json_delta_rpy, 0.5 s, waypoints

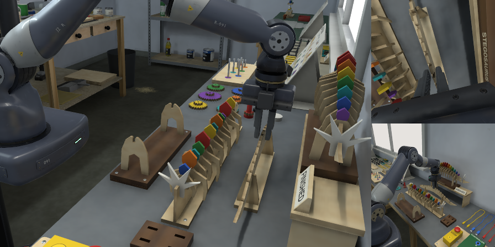R 643 168 130, 0 0 -100, 100 0 0, 15. Base. Camera 721 -600 491, -30 86 -42, 94 35 4

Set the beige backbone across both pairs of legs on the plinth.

{"arm": {"position": {"x": -1.0, "y": 0.2, "z": -17.0}}, "base": {"forward": 0.1, "left": 0.1, "turn_left": 0.0}}
